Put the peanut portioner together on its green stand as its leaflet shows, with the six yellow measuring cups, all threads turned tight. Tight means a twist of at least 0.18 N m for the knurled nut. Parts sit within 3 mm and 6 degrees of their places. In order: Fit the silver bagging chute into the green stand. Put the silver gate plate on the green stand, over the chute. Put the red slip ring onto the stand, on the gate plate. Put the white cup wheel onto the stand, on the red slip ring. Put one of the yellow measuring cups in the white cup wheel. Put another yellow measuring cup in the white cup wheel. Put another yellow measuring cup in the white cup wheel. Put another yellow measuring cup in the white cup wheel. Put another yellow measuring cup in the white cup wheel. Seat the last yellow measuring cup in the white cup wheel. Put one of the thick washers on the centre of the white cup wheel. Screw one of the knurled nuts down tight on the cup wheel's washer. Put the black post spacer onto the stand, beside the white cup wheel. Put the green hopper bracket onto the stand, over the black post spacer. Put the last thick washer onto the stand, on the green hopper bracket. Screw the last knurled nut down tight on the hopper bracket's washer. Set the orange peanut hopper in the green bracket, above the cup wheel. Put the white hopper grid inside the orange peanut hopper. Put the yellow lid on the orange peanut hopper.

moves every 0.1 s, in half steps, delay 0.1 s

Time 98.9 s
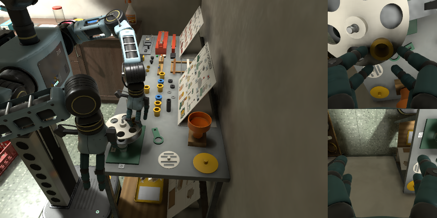C540 R457620338500600500507500600112t519434631i519566631m481566631r481434631e384579319 L472655417500600499532501595046t519531631i519469631m481475630r481525630e448581489

L501456517500506497500t500501500i500499500m500496500r500504500
L512458550497518492500i500499500m500497500r500503500
L525474585495530485500
L535502612491540479500
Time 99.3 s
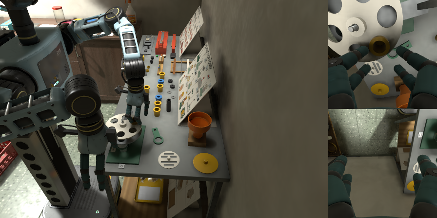C540 R457620338500600500507500600112t519434631i519566631m481566631r481434631e384579319 L473650419501600498535501594045t519530631i519469631m481470631r481530631e448578492

L539524626490544478500
L538540630489546480500
L537550629487548481500
L537554629486548480500
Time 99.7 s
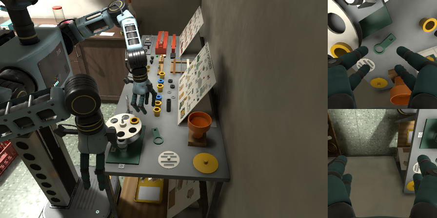C540 R457620338500600500507500600112t519434631i519566631m481566631r481434631e384579319 L478651435510599492552501585046t519531631i519469631m481469631r481531631e448577512

L538556628484546481500e464540627
L536556623484544481500
L531556611485538484500
L522554582489530488500
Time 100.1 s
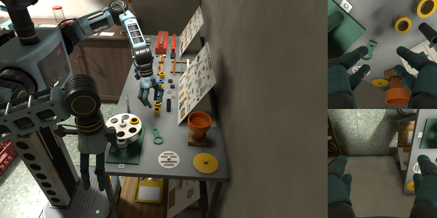C540 R457620338500600500507500600112t519434631i519566631m481566631r481434631e384580319 L486660457517596479575501566046t519531631i519469631m481469631r481531631e443582533

L514546554492518493500
L506532526
hold
L499506504
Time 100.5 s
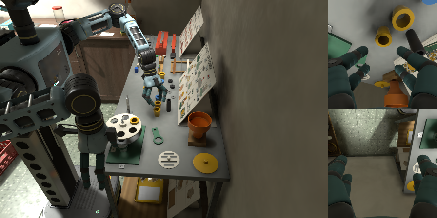C540 R457620339500600500507500600112t519434631i519566631m481566631r481434631e384580319 L489668467519594471583501556046t519531631i519469631m481469631r481531631e439589542

hold
hold
L501516496
L506534490501500498500
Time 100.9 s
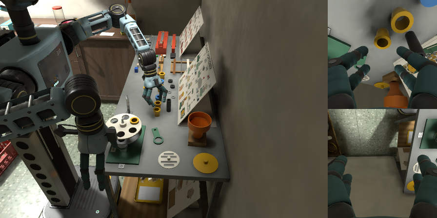C540 R457620338500600500507500600112t519434631i519566631m481566631r481434631e384580319 L489669468519594471583500556046t519531631i519469631m481469631r481531631e439589542

L509548484
L509552484
L507544485
L505536491
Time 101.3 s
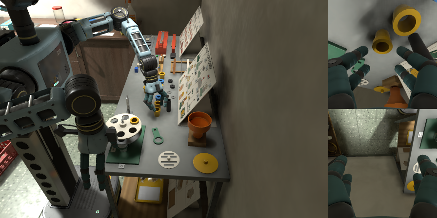C540 R457620338500600500507500600112t519434631i519566631m481566631r481434631e384580319 L491676465519594472583500556046t519531631i519469631m481469631r481531631e441592539

L501522496498500499500
hold
hold
Lt500494500i500506500m500506500r500494500
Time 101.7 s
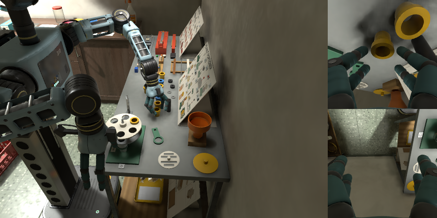C540 R457620338500600500507500600112t519434631i519566631m481566631r481434631e384580319 L492680464519594472583500556046t519531631i519469631m481469631r481531631e443594537

L499500502t500488500i500512500m500512500r500488500
Lt500488500i500512500m500512500r500488500
Lt500492500i500505500m500512500r500488500
Lt500498499i500505498m500501499r500499499
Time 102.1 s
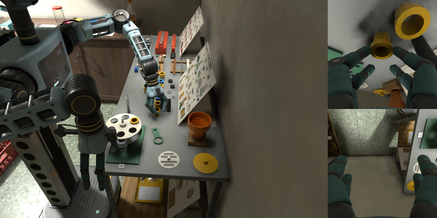C540 R457620338500600500507500600112t519434631i519566631m481566631r481434631e384580319 L492680464519594472583500556033t519524632i519474632m481478631r481522631e443594537

Lt500495498i500511497m500503498r500497498
Lt500492497i500516495m500506497r500494497
Lm500507497r500493497
Lt500489497i500517495m500507498r500493498
hold
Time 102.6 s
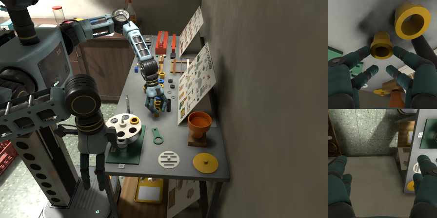C540 R457620338500600500507500600112t519434631i519566631m481566631r481434631e384580319 L492680464519594472583500556032t519523631i519475631m481487628r481513628e443594537

hold
L499482502
L496462499
L489432488500496500500e494462500
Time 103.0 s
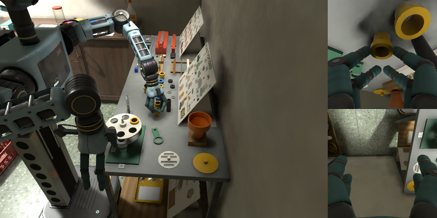C540 R457620338500600500507500600112t519434631i519566631m481566631r481434631e384580319 L492680464519594472583500556032t519523631i519475631m481491627r481509627e443594537

L478408473500490500500
L463396455500484500500
L450390439500478500500
L442390429500474500500
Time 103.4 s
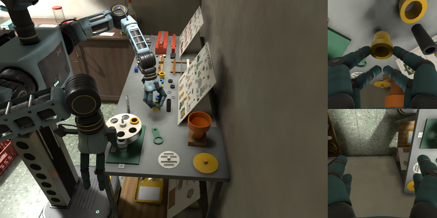C540 R457620338500600500507500600112t519434631i519566631m481566631r481434631e384580319 L489667461521594472581500559032t519523631i519475631m481491627r481509627e442587537

L438392425500472500500
L435396423500470500500
L433400419500468500500e501430435
L427416411500466500500
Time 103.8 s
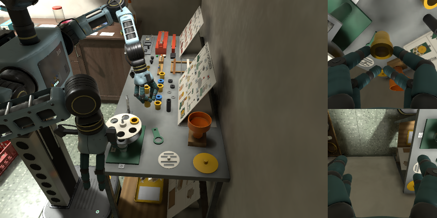C540 R457620338500600500507500600112t519434631i519566631m481566631r481434631e384579319 L480650449525594476571499570032t519523631i519475631m481491627r481509627e442577532

L420436402500464500500
L419468398499462502500
L420496402499464502500
L438518425499472502500
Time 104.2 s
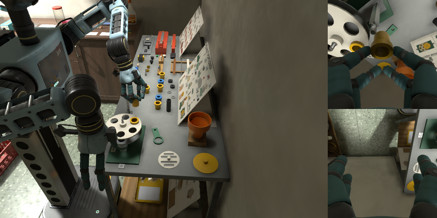C540 R457620338500600500507500600112t519434631i519566631m481566631r481434631e384580319 L469639434529594482556499583032t519523631i519475631m481491627r481509627e442567518

L455530451499482502500
L476526476
hold
L496506499498498499500
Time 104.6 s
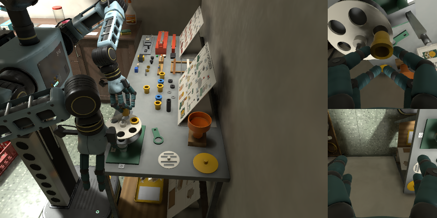C540 R457620338500600500507500600112t519434631i519566631m481566631r481434631e384579319 L461643424531594485545499589032t519523631i519475631m481491627r481509627e443566505

L497502500
hold
L497500500500500500500
hold
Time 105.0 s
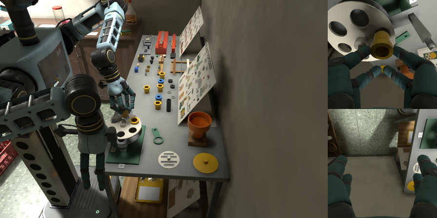C540 R457620338500600500507500600112t519434631i519566631m481566631r481434631e384579319 L461644424531594485544499590032t519523631i519475631m481491627r481509627e443566504

L499504504
L499508504
L499512504
L499512504498500499500
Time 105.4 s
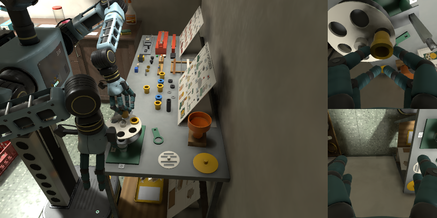C540 R457620338500600500507500600112t519434631i519566631m481566631r481434631e384579319 L461644424531594485544499590032t519523631i519475631m481491627r481509627e444566504

L497510503
L497510503
L497510503
L497512503
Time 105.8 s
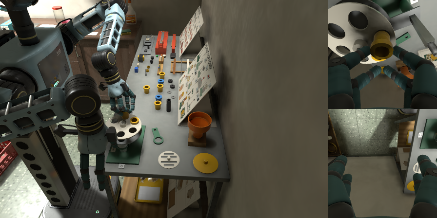C540 R457620338500600500507500600112t519434631i519566631m481566631r481434631e384580319 L461646424531594485544500590032t519523631i519475631m481491627r481509627e444567504

L497512503
L497514503
L499514502
L499514502
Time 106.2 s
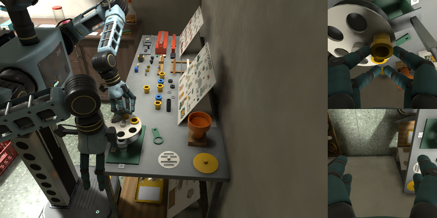C540 R457620338500600500507500600112t519434631i519566631m481566631r481434631e384580319 L461648424531594485544500590032t519523631i519475631m481491627r481509627e444567503

L499514502
L497514503e501500493
L497514503
L497514503
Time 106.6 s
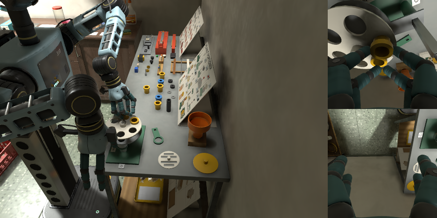C540 R457620338500600500507500600112t519434631i519566631m481566631r481434631e384579319 L461650424531594485544500590032t519523631i519475631m481491627r481509627e445568502

L497512503
hold
hold
hold
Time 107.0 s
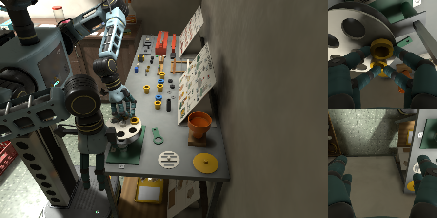C540 R457620338500600500507500600112t519434631i519566631m481566631r481434631e384579319 L461653424532594485544500590032t519523631i519475631m481491627r481509627e445568502

hold
Lt500493498i500511497
Lt500498500i500503500
Lt500502500i500498500m500498500r500502500
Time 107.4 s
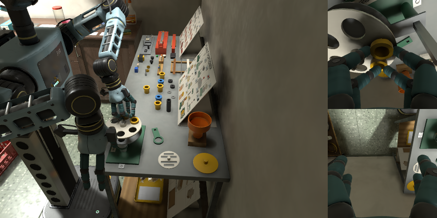C540 R457620338500600500507500600112t519434631i519566631m481566631r481434631e384579319 L461653424531594485544500590032t519523631i519475631m481491627r481509627e445568502

Lt500503500i500496500m500496500r500504500
Lt500506499i500493499m500490501r500510501
Lt500507500i500492500m500485503r500515503
Lt500506500i500492500m500486503r500514503
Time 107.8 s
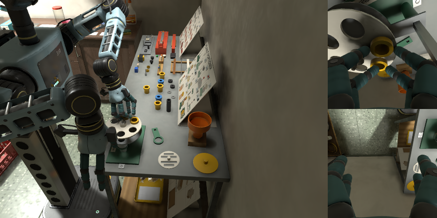C540 R457620338500600500507500600112t519434631i519566631m481566631r481434631e384579319 L461653424531594485544500590041t519527631i519471631m481485628r481515628e445569502

Lt500505500i500493500m500489502r500511502
L499492504
L499470504m500496501r500504501
L502444510500504500500t500504500i500500501m500496501r500504501
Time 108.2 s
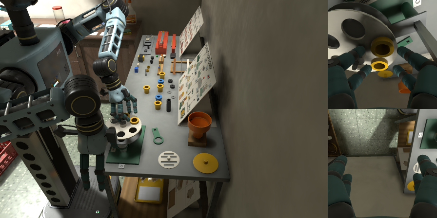C540 R457620338500600500507500600112t519434631i519566631m481566631r481434631e384579319 L461653424531594485544500590051t519532631i519464631m481473630r481527630e445568502

L509416526500514500500t500503499i500502500
L521402549500528500500i500503500m500498500
L536406578499548502500t500498500i500505500
L550426604500564500500t500496501
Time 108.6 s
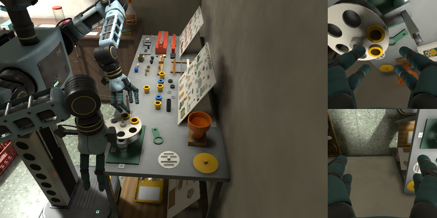C540 R457620338500600500506500600112t519434631i519566631m481566631r481434631e384579319 L462642427530594483549500587054t519535631i519465631m481469631r481531631e443565509

L558464616500574500500
L562502622500578500500t500498500
L560540617500576500500
L557568615500572500500
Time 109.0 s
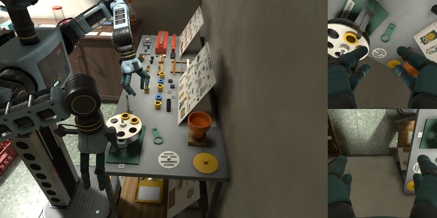C540 R457620338500600500507500600112t519434631i519566631m481566631r481434631e384579319 L472635445520594472581500559047t519531631i519469631m481469631r481531631e439571531

L555586611501570498500
L554592609501570498500e483570554
L554596609501570498500e487566539
L552596608501568498500e492556525
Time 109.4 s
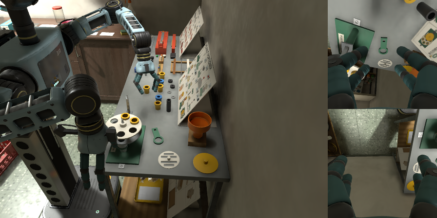C540 R457620338500600500507500600112t519434631i519566631m481566631r481434631e384580319 L481647462508594466597501524046t519531631i519469631m481469631r481531631e436584544

L550594604501566498500
L545588592501558498500
L534578568501544498500
L520562544501528498500
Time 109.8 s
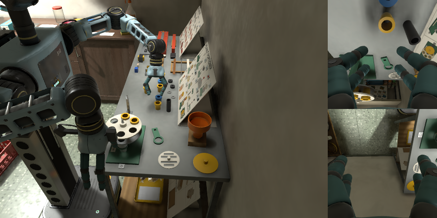C540 R457620338500600500507500600112t519434631i519566631m481566631r481434631e384580319 L489662477496594466599501490046t519531631i519469631m481469631r481531631e435593547

L507540522
hold
hold
hold
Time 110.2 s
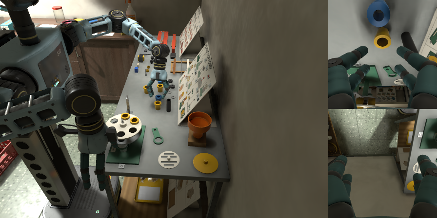C540 R457620338500600500507500600112t519434631i519566631m481566631r481434631e384580319 L490669481493594467598501481046t519531631i519469631m481469631r481531631e436597546

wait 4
L498498499
hold
hold
hold
L497518495498502499500
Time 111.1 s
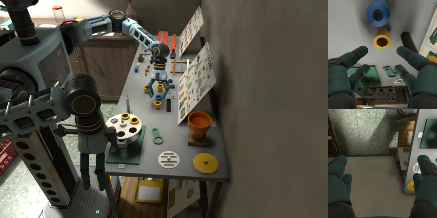C540 R457620338500600500507500600112t519434631i519566631m481566631r481434631e384580319 L490669481493594467598500481046t519531631i519469631m481469631r481531631e437597546

L494536489
L493550484
L492552482
L495544485
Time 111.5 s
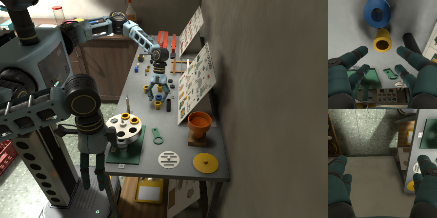C540 R457620338500600500507500600112t519434631i519566631m481566631r481434631e384580319 L490674479493594467598500480046t519531631i519469631m481469631r481531631e437599545

L495536488498500499500
L495522493
hold
L497504500
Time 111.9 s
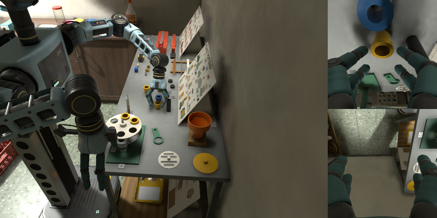C540 R457620338500600500507500600112t519434631i519566631m481566631r481434631e384580319 L489680477493594466598500480046t519531631i519469631m481469631r481531631e439601544

Lt500494500i500506500m500506500r500494500
Lt500488500i500512500m500512500r500488500
Lt500488500i500512500m500512500r500487500
Lt500491500i500509500m500512500r500488500
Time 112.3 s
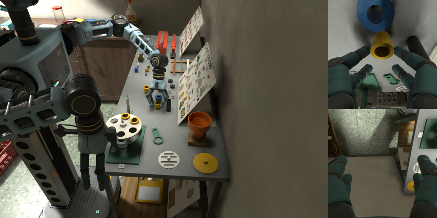C540 R457620338500600500507500600112t519434631i519566631m481566631r481434631e384580319 L489680477494594466598500480034t519524631i519474632m481476631r481524631e439602543

Lt500498499i500506498m500502499r500498499
Lt500495497i500512496m500504497r500496497
Lt500493496i500516494m500506496r500494496
Lt500492497i500514495
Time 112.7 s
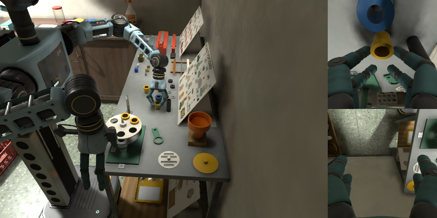C540 R457620338500600500507500600112t519434631i519566631m481566631r481434631e384580319 L489680477494594466598500480033t519524631i519475631m481483629r481516630e439602543

Lt500489498i500516496m500506499r500493498
Lt500489498i500515496m500504499r500496499
hold
hold
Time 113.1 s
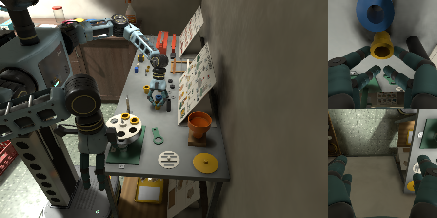C540 R457620338500600500507500600112t519434631i519566631m481566631r481434631e384580319 L489680477494594466598499480032t519523631i519475631m481490627r481509627e439602543

L497480500
L496458499
L486428485
L475408471
L462394449
